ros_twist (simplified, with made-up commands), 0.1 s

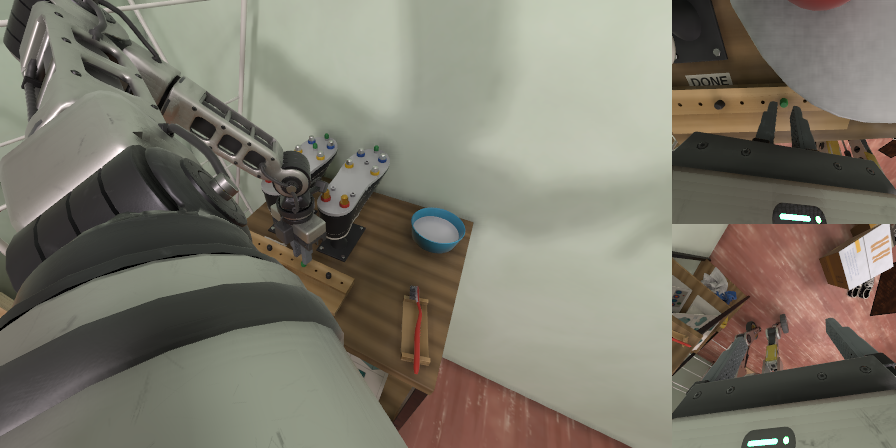R 379 -270 263, 0 0 -100, 0 -100 0, 110. L 228 437 58, 0 0 -100, 23 -97 0, 20. Base. Head 58 44. Camera 84 69 527, 38 61 -69, 85 -53 0

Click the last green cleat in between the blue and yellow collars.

right_twist: {linear: {x: 0.000, y: 0.000, z: 0.000}, angular: {x: 0.00, y: 0.00, z: 0.00}}
right_gripper: {position: 0.110}
left_twist: {linear: {x: -0.001, y: -0.001, z: -0.076}, angular: {x: 0.00, y: 0.00, z: 0.00}}
left_gripper: {position: 0.020}
cmd_vel: {linear: {x: 0.000, y: 0.000}, angular: {z: 0.00}}
head: {pan: 0.00, tilt: 0.00}
